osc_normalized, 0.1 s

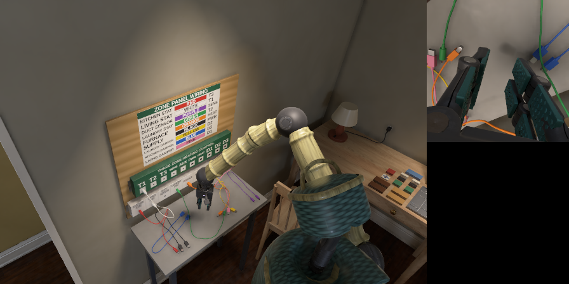R 676 113 130, 9 -4 -99, 47 88 1, 32. Camera -235 454 1332, 72 -29 -63, -34 -94 5

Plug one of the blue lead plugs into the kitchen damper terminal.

[-0.052, 0.124, -0.083, -0.004, 0.001, -0.154, 0.43]
